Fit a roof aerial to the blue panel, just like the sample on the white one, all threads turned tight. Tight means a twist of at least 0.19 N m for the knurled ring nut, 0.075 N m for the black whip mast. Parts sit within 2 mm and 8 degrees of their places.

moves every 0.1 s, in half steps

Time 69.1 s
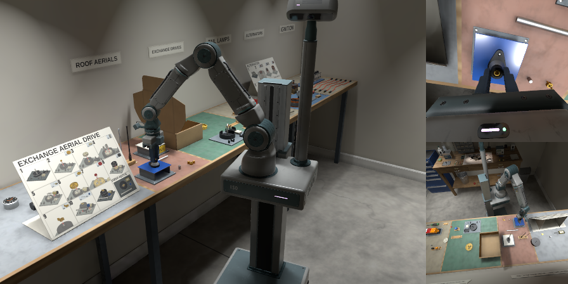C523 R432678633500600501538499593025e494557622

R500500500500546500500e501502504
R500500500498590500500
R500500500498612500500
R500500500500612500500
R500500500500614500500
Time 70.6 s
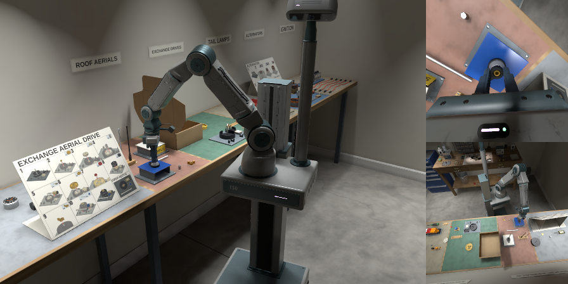C523 R432678634500600500492500400025e489559603

R501498498498614500500
R501498498498612500500
R501498498498612500500
R501498498498612500500
R501498496498612500500
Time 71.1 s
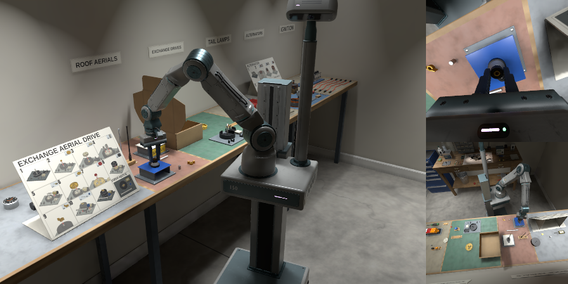C523 R432678634499600500411500453025e486562593

R501498496498614500500e485520454
R501498496498614500500
R501498496498612500500
R501498496498612500500
R499498496498612500500
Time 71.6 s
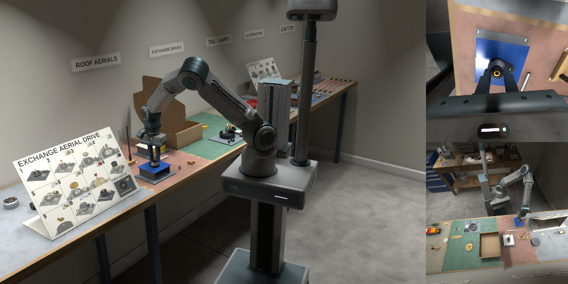C523 R432678634500600501414500550025e482568582

R499498496498612500500
R499498496498612500500
R499498496500614500500
R499498496500614500500
R499498496500612500500e486538458
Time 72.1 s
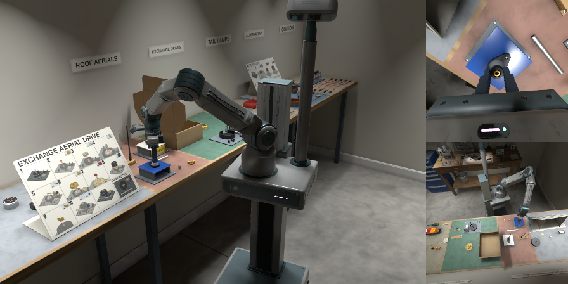C523 R432678634501600501497499600025e478576572

R499498496500612500500e484546457
R499498496500606500500e484550457
R499498496500568502500
R499498496500526502500
R499498496500504500500
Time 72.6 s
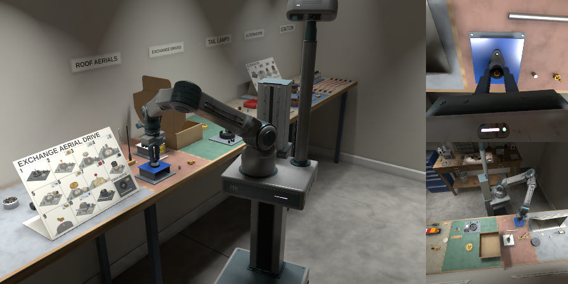C523 R432678634500600501555499584025e475584565

hold
hold
R500500500500500500500
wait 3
R500500498500498500510
R500500498500500500508
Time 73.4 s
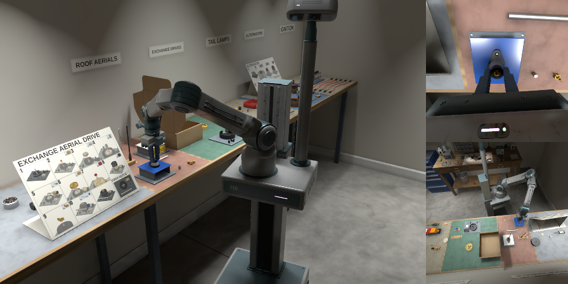C523 R432678634500600501555499584025e475584565

R500500498500500500500
hold
R500500502500498500500
R500500500500486500500
R500500498500468500500
R501500498500438500500
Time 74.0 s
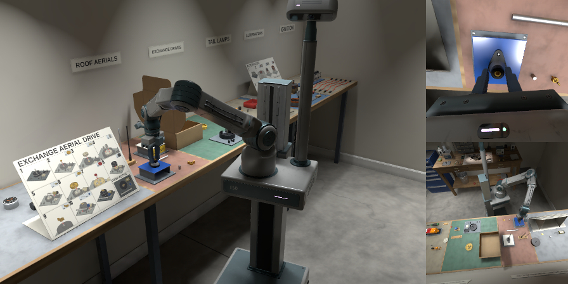C523 R432678634500600501546499589033e476583565

R502500500500408500500
R500500500500392500500
R500500500500388500500
R500500500500388500500e512468532
R500498500502388500500
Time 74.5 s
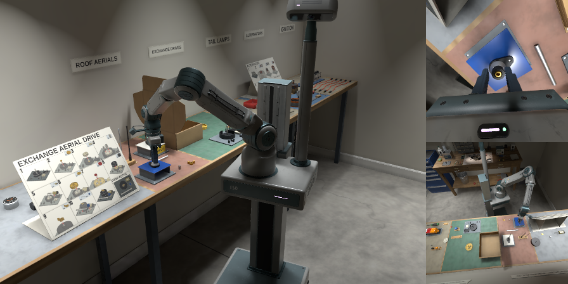C523 R432678634500600500458500591033e479574574

R500500500502388500500
R500498500500388500500
R500498502500388500500
R500498500500390500500
R500500500500390500500
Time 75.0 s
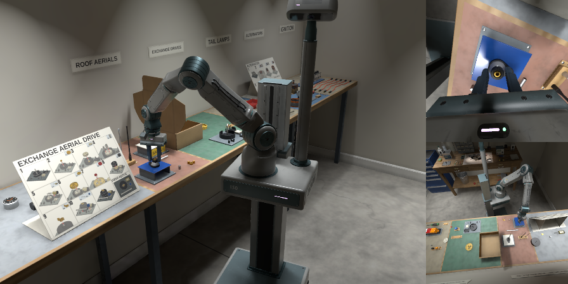C523 R432678633499600500401499514033e483567584

R500500500500388500500
R500500500502388500500
R500500500502388500500
R500500500500388500500
R500498502500388500500
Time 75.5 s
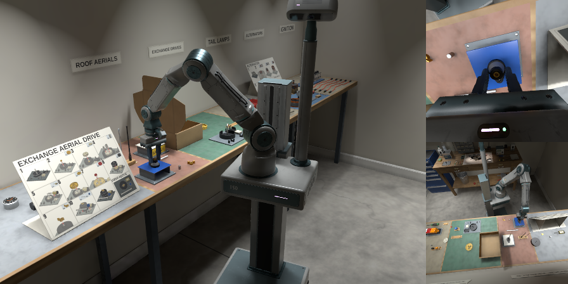C523 R432678633500600500435500424033e486562594

R500498500500388500500
R500500500500388500500
R500500500500390500500
R500500502502390500500
R502500500502388500500
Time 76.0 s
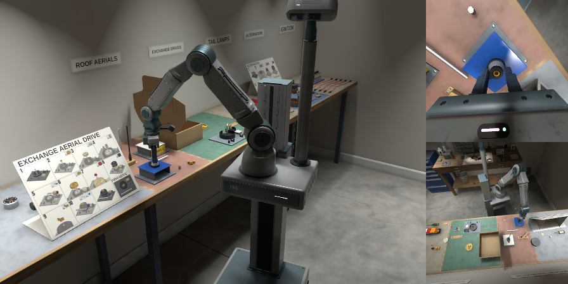C523 R432678633500600500529499404033e489559604

R502500500500388500500
R500500500500388500500
R500500500500388500500
R500500500500388500500
R500500502500388500500
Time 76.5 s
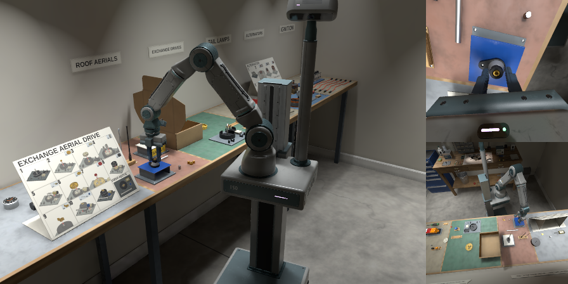C523 R432678633501600500596499473033e491558613

R500500502500388500500
R500500500502390500500
R500500500502390500500e507500523
R500500500500388500500
R502500500500388500500
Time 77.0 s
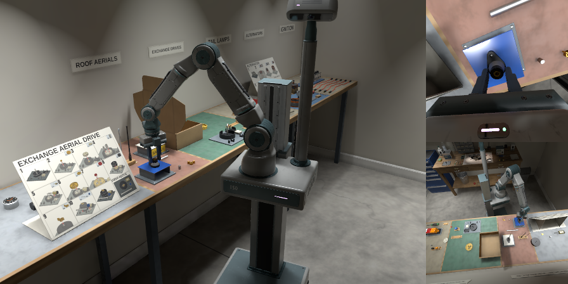C523 R432678633501600501575499566033e493558620

R502500500500392500500e513504548
R500500500500424500500
R499500502500466500500
hold
R500500498500500500467
